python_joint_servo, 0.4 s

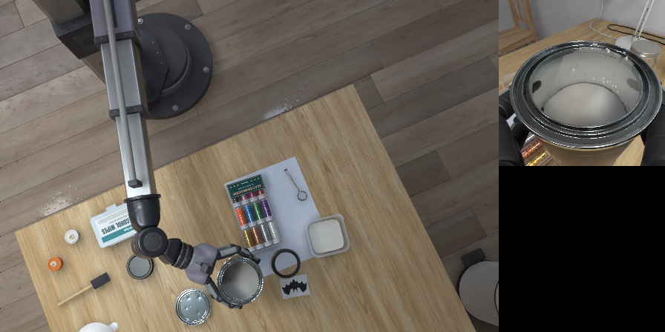R joints 104 154 173 63 -60 14, 13 -948 926, 64 -67 -39, -72 -69 0, 94, tips 19 -52 147, 18 58 148, -18 60 147, -18 -54 147. Torso joints 693. Camera 75 -877 2164, 5 14 -99, 91 -41 -1
arm.servo_j([1.812, 0.154, 0.173, 1.106, -1.052, 0.239])
arm.gripper.move(0.094)
arm.move_thumb(0.019, -0.052, 0.147)
arm.move_index(0.018, 0.058, 0.148)
arm.move_middle(-0.018, 0.060, 0.147)
arm.move_ring(-0.018, -0.054, 0.147)
torso.move(0.693)

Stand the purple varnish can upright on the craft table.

arm.servo_j([1.813, 0.154, 0.172, 1.118, -1.050, 0.233])
arm.gripper.move(0.079)
arm.move_thumb(0.019, -0.025, 0.145)
arm.move_index(0.017, 0.020, 0.147)
arm.move_middle(-0.019, 0.013, 0.143)
arm.move_ring(-0.019, -0.006, 0.139)
torso.move(0.644)
